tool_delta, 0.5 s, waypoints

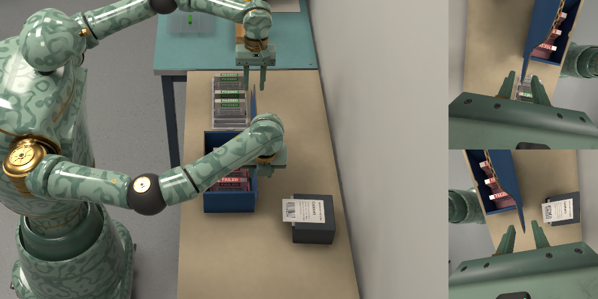R 93 1132 915, -1 97 26, 100 0 1, 34. L 89 1137 1244, -1 97 -26, -100 -1 -1, 34. Base. Camera 1375, 0 75 66, 100 0 0

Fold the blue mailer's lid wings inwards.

R501502541500500499500 L497499538500500500500 B500500500
